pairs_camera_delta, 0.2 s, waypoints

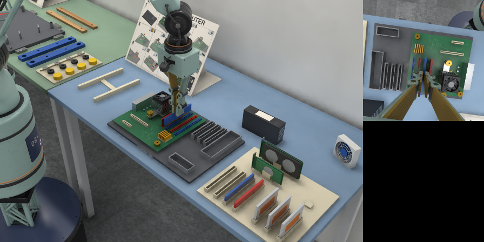R -12 -44 1498, -1 79 61, -71 -44 56, 6. Base. Camera 1744, 1 -79 -61

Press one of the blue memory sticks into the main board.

position x=+1 y=+0 z=+0 grip=-6 | base forward=+0 left=+0 turn_left=+0.0
